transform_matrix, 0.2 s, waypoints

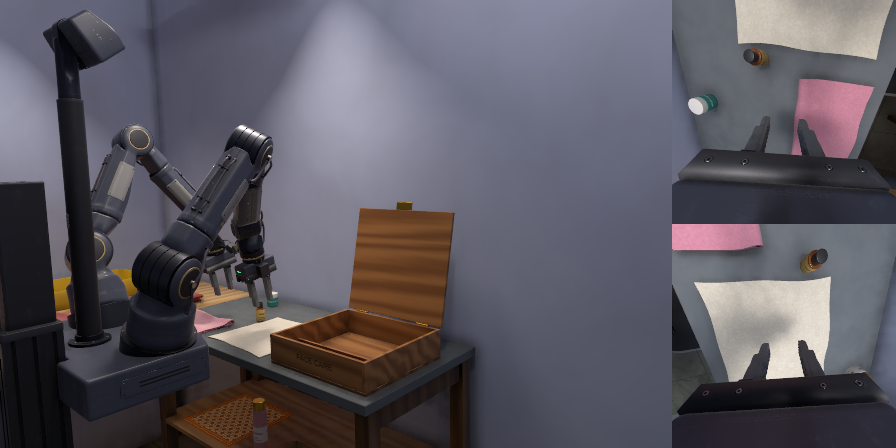R 458 -7 107, 20 0 -98, 98 -2 20, 40. L 466 198 107, 20 0 -98, -98 1 -20, 39. Base. Camera -480 -1206 494, 72 69 -12, 69 -72 -3
right matrix: 0.021 0.979 0.203 0.458 1.000 -0.021 -0.001 -0.007 0.004 0.203 -0.979 0.107; gripper: 0.040
left matrix: -0.014 -0.979 0.201 0.466 -1.000 0.014 0.001 0.198 -0.004 -0.201 -0.980 0.107; gripper: 0.039
base: 0.000 0.000 0.000

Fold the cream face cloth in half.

right matrix: 0.021 0.990 0.141 0.490 1.000 -0.021 0.000 -0.048 0.003 0.141 -0.990 0.117
left matrix: -0.023 -0.991 0.131 0.498 -1.000 0.023 0.001 0.155 -0.004 -0.131 -0.991 0.117; gripper: 0.042
